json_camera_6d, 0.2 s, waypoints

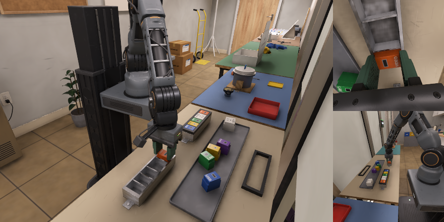R -6 130 633, -2 88 48, -84 -27 46, 39. Base. Camera 481, 2 -87 -49
{"arm": {"position": [-0.006, 0.130, 0.633], "rotation": [-0.535, 0.400, -0.744, -0.845, -0.271, 0.461], "gripper": 0.039}, "base": [0.000, 0.000, 0.000]}

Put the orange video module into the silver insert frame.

{"arm": {"position": [-0.006, 0.132, 0.634], "rotation": [-0.535, 0.400, -0.744, -0.845, -0.271, 0.461], "gripper": 0.054}, "base": [0.000, 0.000, 0.000]}
